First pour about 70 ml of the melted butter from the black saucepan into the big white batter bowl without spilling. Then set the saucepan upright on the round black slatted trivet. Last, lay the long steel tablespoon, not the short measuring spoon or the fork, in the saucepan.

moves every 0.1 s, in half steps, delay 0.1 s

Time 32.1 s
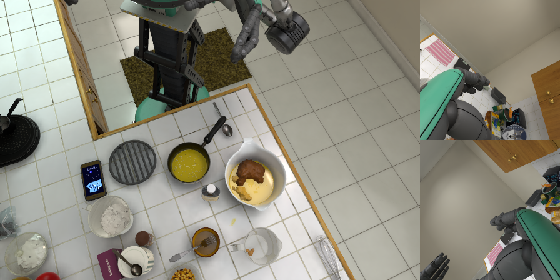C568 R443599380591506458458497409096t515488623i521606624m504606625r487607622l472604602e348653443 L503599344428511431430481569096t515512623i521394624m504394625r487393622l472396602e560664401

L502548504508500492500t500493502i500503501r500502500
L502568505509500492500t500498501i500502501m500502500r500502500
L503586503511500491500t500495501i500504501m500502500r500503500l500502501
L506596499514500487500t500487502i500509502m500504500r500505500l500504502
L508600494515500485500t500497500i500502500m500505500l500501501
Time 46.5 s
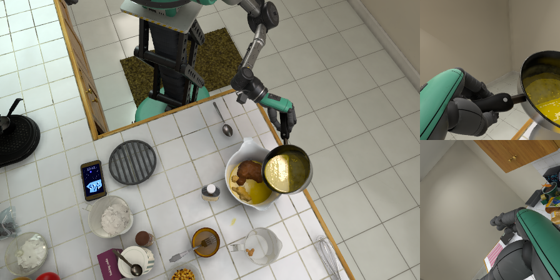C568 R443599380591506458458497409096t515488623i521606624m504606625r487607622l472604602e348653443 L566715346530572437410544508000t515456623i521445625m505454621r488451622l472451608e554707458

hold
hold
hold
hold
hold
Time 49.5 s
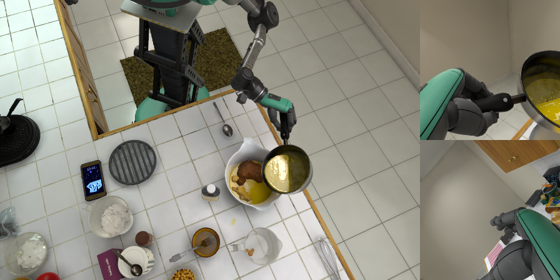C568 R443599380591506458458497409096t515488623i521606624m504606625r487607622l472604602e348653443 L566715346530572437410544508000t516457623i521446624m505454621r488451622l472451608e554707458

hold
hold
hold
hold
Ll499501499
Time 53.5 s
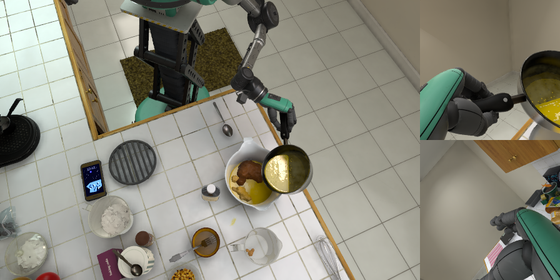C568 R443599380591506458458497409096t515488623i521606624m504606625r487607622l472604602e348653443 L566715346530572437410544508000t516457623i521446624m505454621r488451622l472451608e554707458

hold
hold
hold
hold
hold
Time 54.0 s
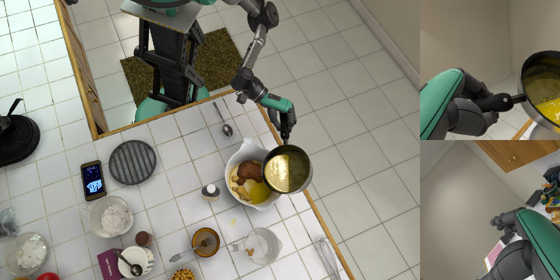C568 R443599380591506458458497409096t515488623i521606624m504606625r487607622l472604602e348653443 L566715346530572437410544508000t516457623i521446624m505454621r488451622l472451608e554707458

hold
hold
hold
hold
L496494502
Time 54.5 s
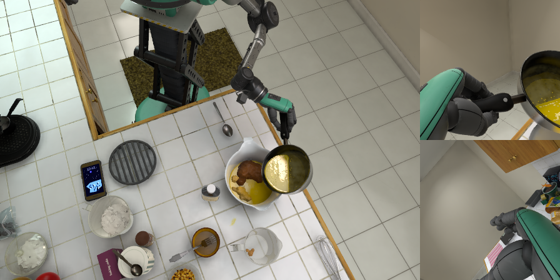C568 R443599380591506458458497409096t515488623i521606624m504606625r487607622l472604602e348653443 L566715346530572437410544508000t516457623i521446624m505454621r488451622l472451608e554707458

L496494502497498497500
L495492502497498493500
L493492503496498491500
L488492503495500489500
L488492503494500487500
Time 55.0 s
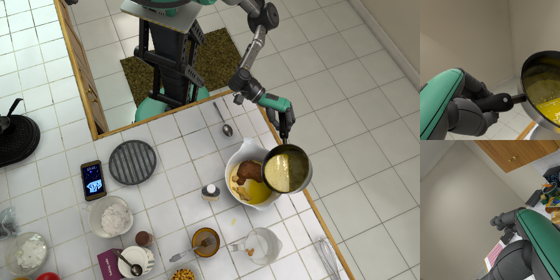C568 R443599380591506458458497409096t515488623i521606624m504606625r487607622l472604602e348653443 L564713346535570437413549507000t516457623i521446624m505454621r488451622l472451608e554707457

L490492502495500485500
L492492501495498485500
L492494501494500487500
L492496501494500487500
L492498501496500486500e507492495
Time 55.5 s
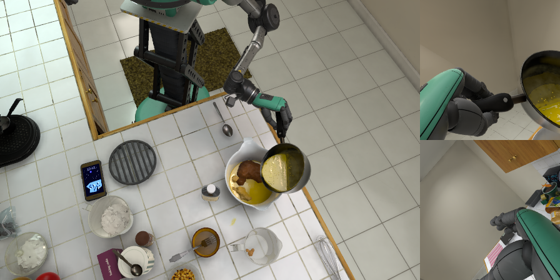C568 R443599380591506458458497409096t515488623i521606624m504606625r487607622l472604602e348653443 L563713346544564437420560506000t515457623i521446624m505454621r488451622l472451608e555707456

L493496503496500486500
L493496503494500487500
L492498501494500487500
L494498501494500487500
L495498502495500489500
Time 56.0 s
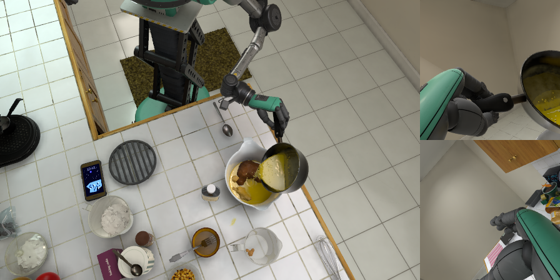C568 R443599380591506458458497409096t515488623i521606624m504606625r487607622l472604602e348652443 L561713346552557436429570505000t515457623i521446624m505454621r488451622l472451608e556706455

hold
L496496502497500497500
hold
hold
hold
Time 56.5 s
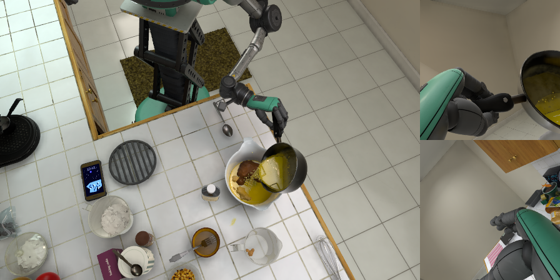C568 R443599380591506458458497409096t515488623i521606624m504606625r487607622l472604602e348652443 L561712346553556436431572505000t515457623i521446624m505454621r488451622l472451608e556706455

hold
hold
hold
hold
hold
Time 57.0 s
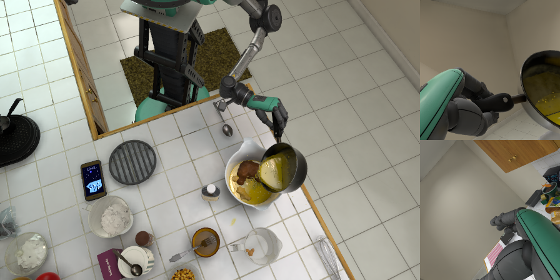C568 R443599380591506458458497409096t515488623i521606624m504606625r487607622l472604602e348652443 L561712346553556436431572505000t516457623i521446624m505454621r488451622l472451608e556706455

hold
hold
hold
L499498503
hold
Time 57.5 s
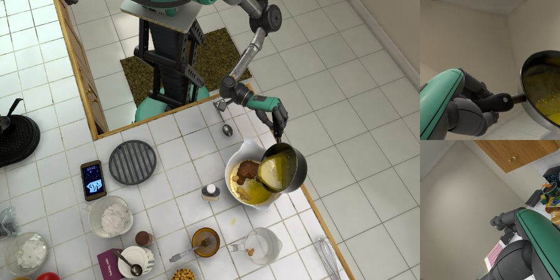C568 R443599380591506458458497409096t515488623i521606624m504606625r487607622l472604602e348652443 L561713346553556436431572505000t516457623i521446624m505454621r488451622l472451608e556706455

L499496503497500499500
L499496503
hold
hold
hold
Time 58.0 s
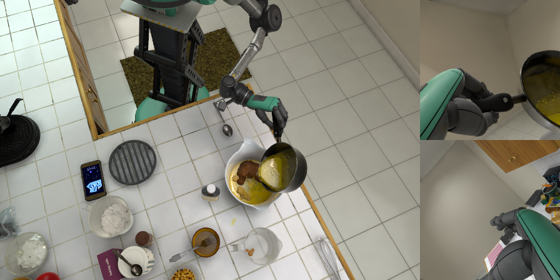C568 R443599380591506458458497409096t515488623i521606624m504606625r487607622l472604602e348652443 L561713346553556436431572505000t516457623i521446624m505454621r488451622l472451608e556706455

hold
hold
hold
hold
hold
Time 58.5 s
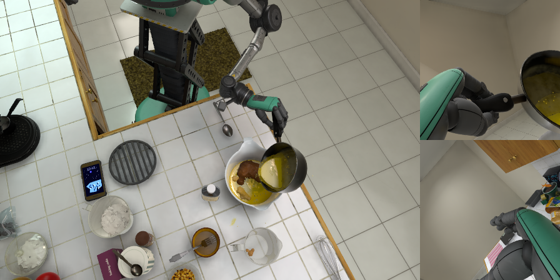C568 R443599380591506458458497409096t515488623i521606624m504606625r487607622l472604602e348652443 L561713346553556436431572505000t516457623i521446624m505454621r488451622l472451608e556706455

hold
hold
hold
L498498501497500497500
L498498501495500493500
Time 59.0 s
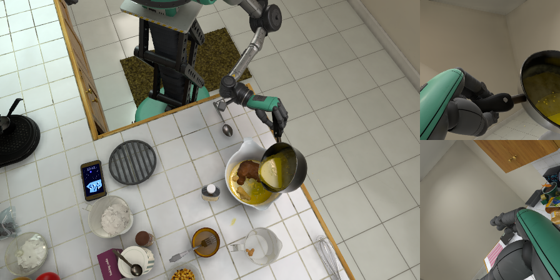C568 R443599380591506458458497409096t515488623i521606624m504606625r487607622l472604602e348652443 L561713346554555436431573505000t516457623i521446624m505454621r488451622l472451608e556706455

L498496501494500492500
L498496501496500491500
L498498501497500493500
L498500501496500495500
hold
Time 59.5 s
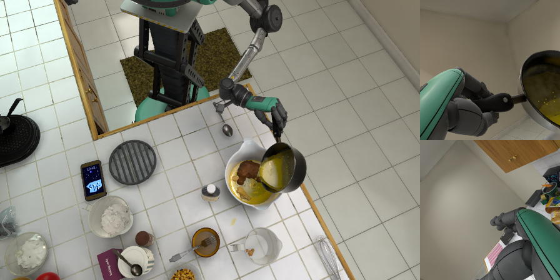C568 R443599380591506458458497409096t515488623i521606624m504606625r487607622l472604602e348652443 L561713346557551436436577505000t516457623i521446624m505454621r488451622l472451608e556706454

L498496501
hold
hold
hold
hold
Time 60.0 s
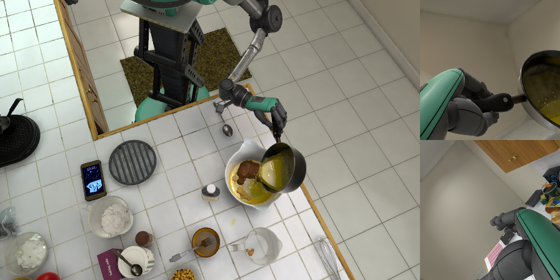C568 R443599380591506458458497409096t515488623i521606624m504606625r487607622l472604602e348652443 L561713346557551435436577504000t516457623i521446624m505454621r488451622l472451608e556706454

hold
hold
hold
hold
hold
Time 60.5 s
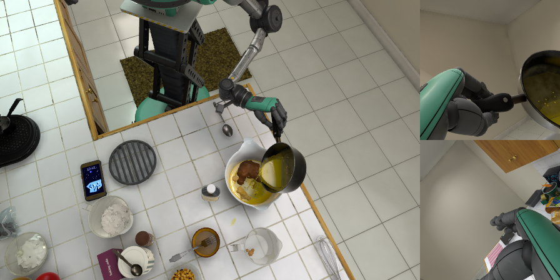C568 R443599380591506458458497409096t515488623i521606624m504606625r487607622l472604602e348652443 L561713346557551435436577504000t516457623i521446624m505454621r488451622l472451608e556706454

hold
hold
hold
hold
hold
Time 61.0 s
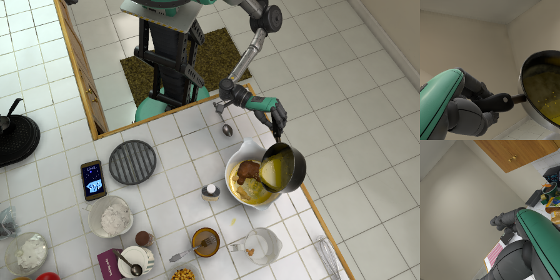C568 R443599380591506458458497409096t515488623i521606624m504606625r487607622l472604602e348652443 L561713346557551435436577504000t516457623i521446624m505454621r488451622l472451608e556706454

hold
L501496502496500502500
L503496501498500505500
L504498500499498513500e501500502
L507498501500498520500
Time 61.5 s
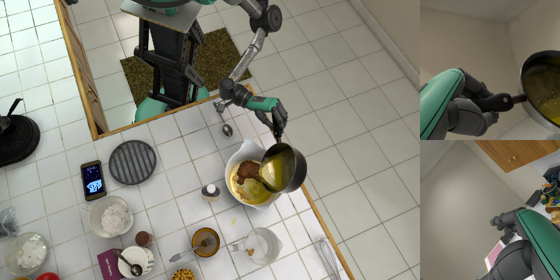C568 R443599380591506458458497409096t515488623i521606624m504606625r487607622l472604602e348652443 L561713346554555436431572505000t515457623i521446624m505454621r488451622l472451608e556706454

L512496501499500527500
L513498501498500531500
L515498500499500533500
L515498500500500535500
L515498500500500535500e493506503
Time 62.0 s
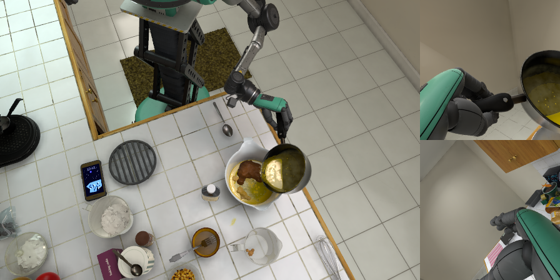C568 R443599380591506458458497409096t515488623i521606624m504606625r487607622l472604602e348652443 L564714346537569437414551506000t516457623i521446624m505454621r488451622l472451608e554708457

L513498501500500535500e494506501
L507496501500500535500e491508500
L501496502500502535500
L489498505501506532500
L476496506500510530500
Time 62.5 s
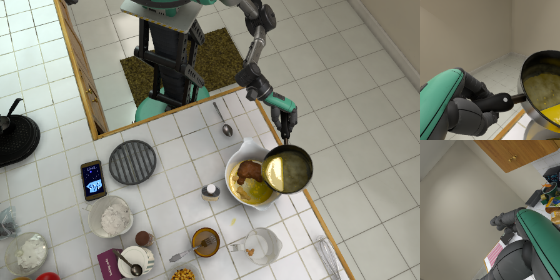C568 R443599380591506458458497409096t515488623i521606624m504606625r487607622l472604602e348652443 L565714346512579439403521509000t516457623i521446624m505454621r488451622l472451608e551710457

L462494508501512528500
L451496508502516525500
L447496508502518523500e493502503
L444496507502520523500
L438498508503520521500
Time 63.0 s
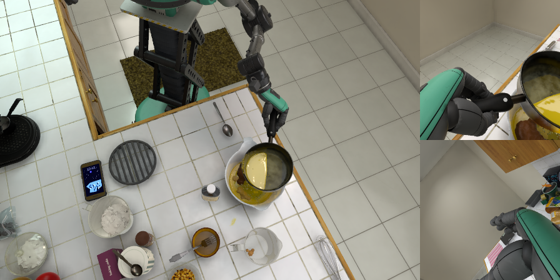C568 R443599380591506458458497409096t515488623i521606624m504606625r487607622l472604602e348652443 L551714348484581443403497524000t515457623i521446624m505454621r488451622l472452608e549711457

L432498508502522519500
L425498504502526514500e497500497
L418498503500528511500e501496493
L411498502499530507500
L407498502498530505500
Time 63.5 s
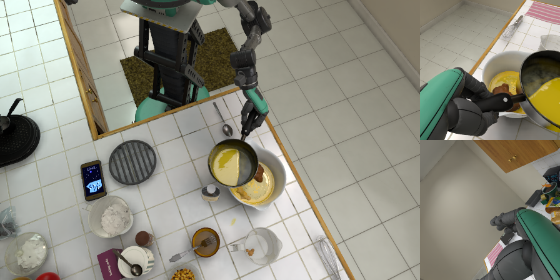C568 R443599380591506458458497409096t515488623i521606624m504606625r487607622l472604602e348653443 L529715349462580453412485545000t515457623i521446624m505454621r488451622l472452608e548712456

L406498500500530504500t499472485l500497501
L406498500500532504500e503496472
L406502500499532503500e505496472
L407506502497530503500e496498471
L409514501498526505500e490502472
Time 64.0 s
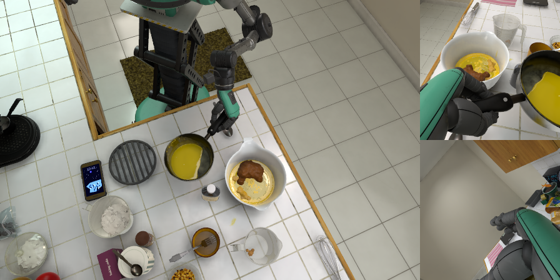C568 R443599380591506458458497409096t515488623i521606624m504606625r487607622l472604602e348653443 L503716349450580467428483568000t515456622i521446624m505454621r488451622l472449609e549712448

L410522500500524504500
L415532500499522503500
L417540500497518503500
L419544501497516503500
L422548502497516503500e476512484
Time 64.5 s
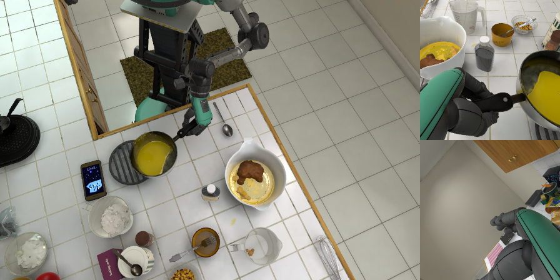C568 R443599380591506458458497409096t515488623i521606624m504606625r487607622l472604602e348652443 L480726349443579478443481580000t515456622i521446624m505454621r488451622l472449609e544715441

L431550502497512503500e477510488
L443552503497508503500
L454550505497506503500
L463550505
L471542504
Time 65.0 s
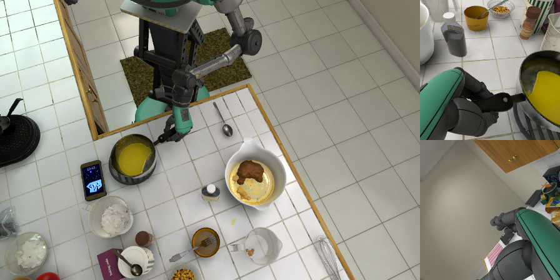C568 R443599380591506458458497409096t515488623i521606624m504606625r487607622l472604602e348652443 L464741350442579482449481584000t515456622i521446624m505454621r488451622l472449609e537718440

L480534504498500501500
L486522504
L493514503
hold
hold
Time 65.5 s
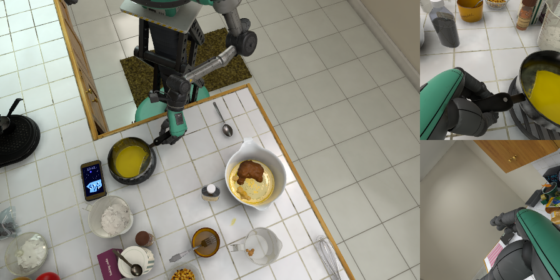C568 R443599380591506458458497409096t515488623i521606624m504606625r487607622l472604602e348653443 L461746351442580482449482584000t515456622i521446624m505454621r488451622l472449609e534720441

L501496502498500505500
hold
hold
L500498500499500503500
hold
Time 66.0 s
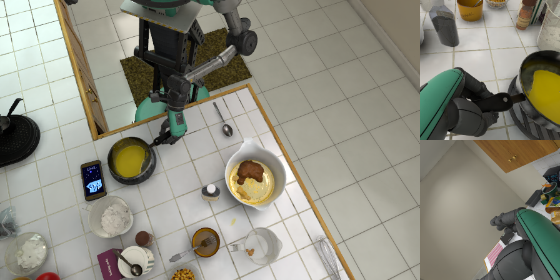C568 R443599380591506458458497409096t515488623i521606624m504606625r487607622l472604602e348653443 L461746351441579483449481584000t515456622i521446624m505454621r488451622l472449609e535720441

L500496500
hold
hold
hold
hold
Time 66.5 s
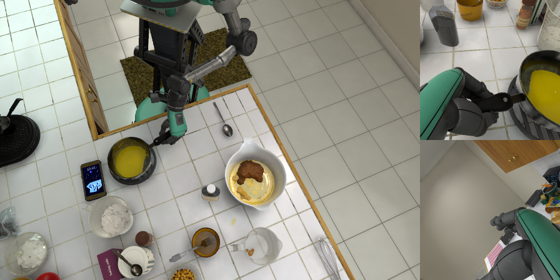C568 R443599380591506458458497409096t515488623i521606624m504606625r487607622l472604602e348653443 L461746351441579483449481584000t515456622i521446624m505454621r488451622l472449609e535720441

hold
hold
L499502503498500505500
L496506506499500507500
L493510510500500509500
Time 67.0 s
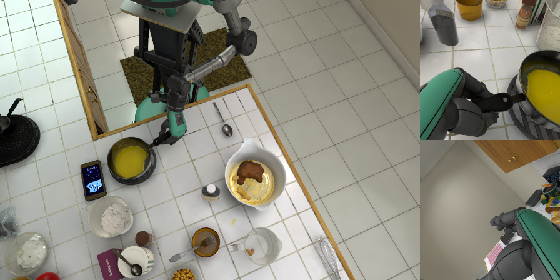C568 R443599380591506458458497409096t515488623i521606624m504606625r487607622l472604602e348653443 L461747351440578483450480584000t515456622i521446624m505454621r488451622l472449609e535720442

L490512511498500510500
L492514508497500508500
L495510504
L499506503
L501504502
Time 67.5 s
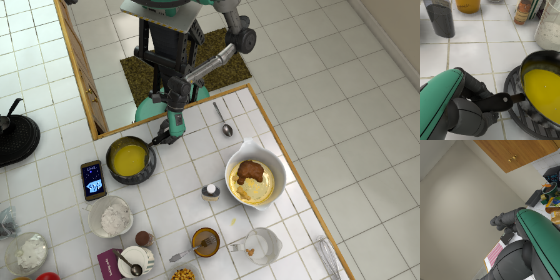C568 R443599380591506458458497409096t515488623i521606624m504606625r487607622l472604602e348653443 L459750352437576482450478584000t515456622i521446624m505454621r488451622l472449609e534720445

L501502502
L501500502499500503500
hold
hold
L498500501500500500500t499484493i499514494
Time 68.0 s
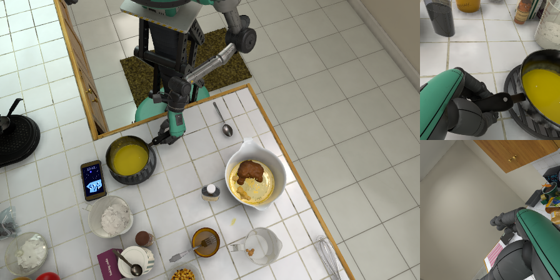C568 R443599380591506458458497409096t515488623i521606624m504606625r487607622l472604602e348653443 L459751353436575482450478584000t515456622i521446624m505454621r488451622l472449609e534720445

Lt500499500i500502500m500501500
L500500500500500500500t500501500i500499500m500499500r500499500l500499500
Li500499499m500498500r500498500l500498500
Lt499500499i500499499m500496500r500497500l500497500
Lt499501500i500498500m500496501r500497500l500497500
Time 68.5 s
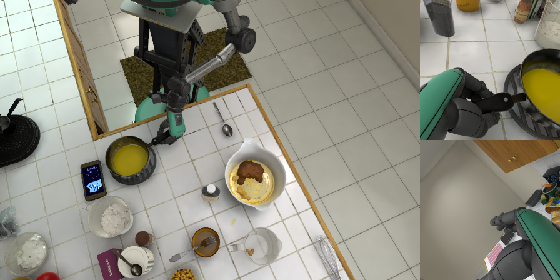C568 R443599380591506458458497409096t515488623i521606624m504606625r487607622l472604602e348653443 L459751353437576483450478584000t516459623i521443624m505452621r488449622l472447609e534720445

Lt499510501i500492501m500487503r500492499l500492500
Lt499519501i500486501m500482504r500481501l500482500
Lt499521500i500487500m500484502r500485500l500483501
Lt500512500m499488501r500490500
Lt500503500m499493501r500494500l501494500
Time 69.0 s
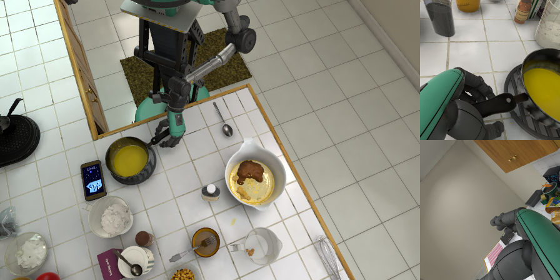C568 R443599380591506458458497409096t515488623i521606624m504606625r487607622l472604602e348653443 L459751353437575482450478584035t515480624i521428625m505431624r488431622l472428610e534720445

hold
L500494500t500500501i500498501m500497501r500496500l500496499
L501486497e505496491
L504474494t500504500i499495500m500495500r500495500l500495500e508494488
L508456492t500504500e508496483
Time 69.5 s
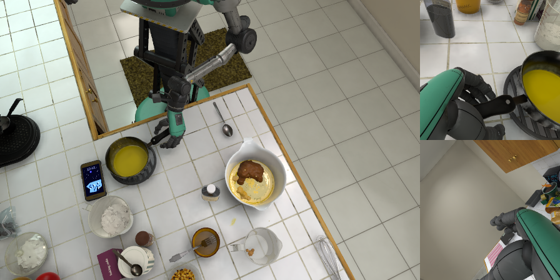C568 R443599380591506458458496409096t515488623i521606624m504606625r487607622l472604602e348652443 L459748352437575482450478584041t515481625i521425626m504425626r488424622l472422609e535720443

L511438491e508496479
L515426489t500505500i500496500m500495500r500496500l500496500e508494474
L517426490e508492474
L514442492t500504500i500496500m500496500r500496500l500496500e506492478
L509466496
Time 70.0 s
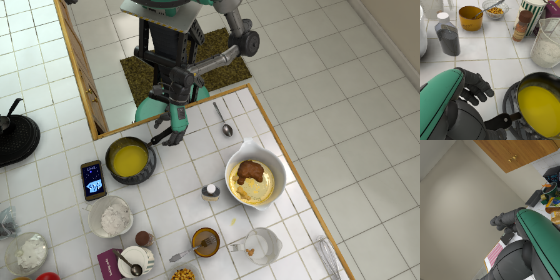C568 R443599380591506458458497409096t515488623i521606624m504606625r487607622l472604602e348653443 L463731350437575482450478584054t515488624i521419625m504418625r488418622l472416609e537718437

L504484498
Lm500499500
hold
hold
hold
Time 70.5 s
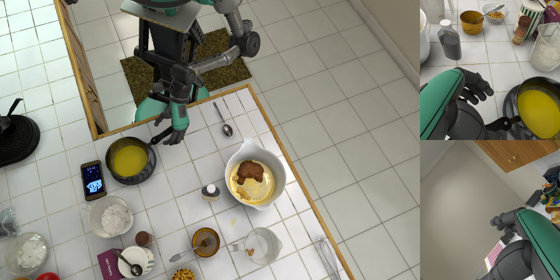C568 R443599380591506458458497409096t515488623i521606624m504606625r487607622l472604602e348652443 L463729350437575482451478584056t515489625i521417625m504417625r488417622l472414609e537718437

hold
hold
L502500499
hold
L500500500
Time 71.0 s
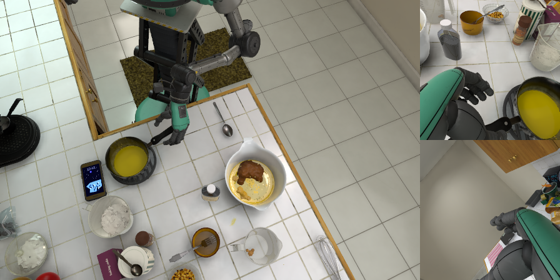C568 R443599380591506458458497409096t515488623i521606624m504606625r487607622l472604602e348652443 L463729349437575482451478584057t515489625i521417625m504417625r488417622l472414609e537718437

hold
hold
hold
hold
hold
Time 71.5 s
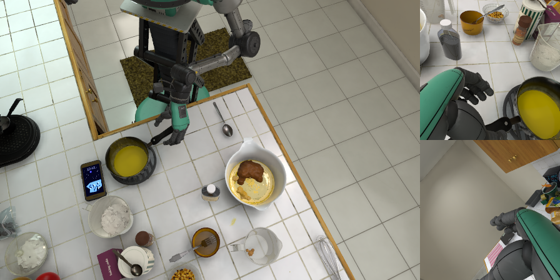C568 R443599380591506458458497409096t515488623i521606624m504606625r487607622l472604602e348652443 L463729349437575482451478584057t515489625i521417625m504417625r488417622l472414609e537718437

hold
hold
L500500500
hold
hold
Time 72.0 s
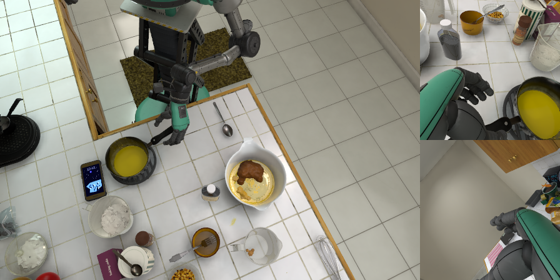C568 R443599380591506458458497409096t515488623i521606624m504606625r487607622l472604602e348652443 L463729349437575482451478584057t515489625i521417625m504417625r488417622l472414609e537718437

hold
hold
hold
hold
hold
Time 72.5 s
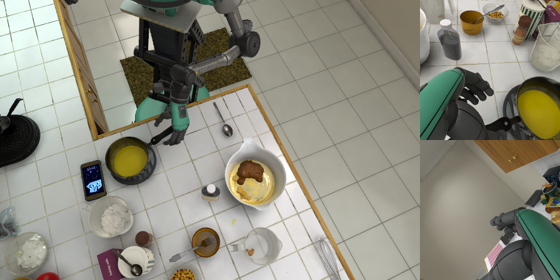C568 R443599380591506458458497409096t515488623i521606624m504606625r487607622l472604602e348652443 L463729349437575482451478584057t515489625i521417625m504417625r488417622l472414609e537718437

hold
hold
hold
hold
hold
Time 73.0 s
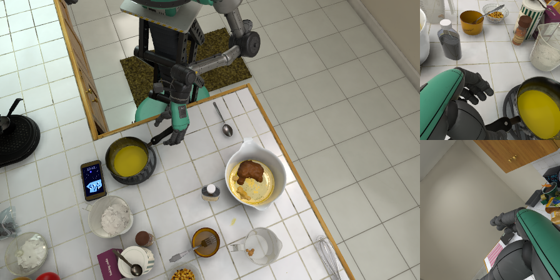C568 R443599380591506458458497409096t515488623i521606624m504606625r487607622l472604602e348652443 L463729349437575482451478584057t515489625i521417625m504417625r488417622l472414609e537718437

hold
hold
hold
hold
hold
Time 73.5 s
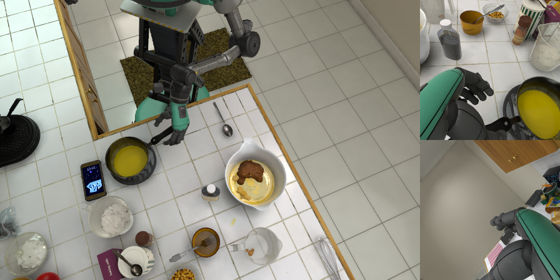C568 R443599380591506458458497409096t515488623i521606624m504606625r487607622l472604602e348652443 L463729349437575482451478584057t515489625i521417625m504417625r488417622l472414609e537718437

hold
hold
hold
hold
hold
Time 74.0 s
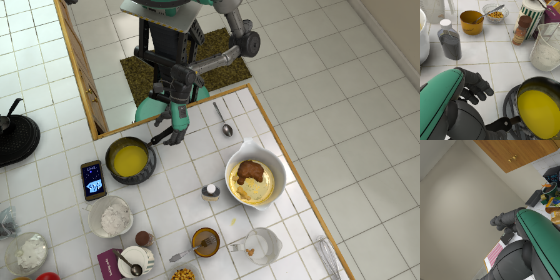C568 R443599380591506458458497409096t515488623i521606624m504606625r487607622l472604602e348652443 L463729349437575482451478584057t515489625i521417625m504417625r488417622l472414609e537718437

hold
hold
hold
hold
hold
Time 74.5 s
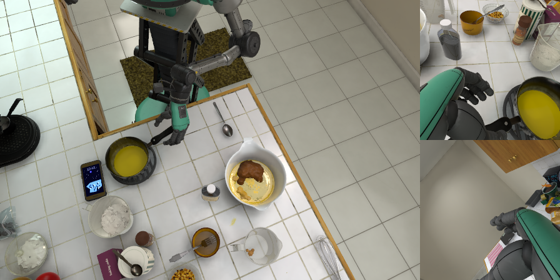C568 R443599380591506458458497409096t515488623i521606624m504606625r487607622l472604602e348652443 L463729349437575482451478584057t515489625i521417625m504417625r488417622l472414609e537718437

hold
hold
hold
hold
hold
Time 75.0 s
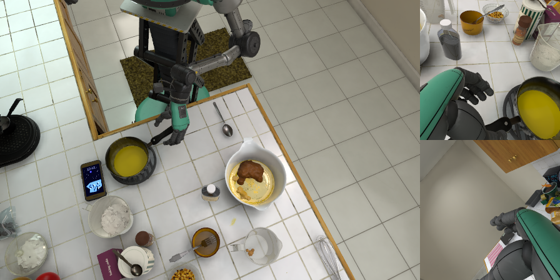C568 R443599380591506458458497409096t515488623i521606624m504606625r487607622l472604602e348652443 L463729349437575482451478584057t515489625i521417625m504417625r488417622l472414609e537718437

hold
hold
hold
hold
hold
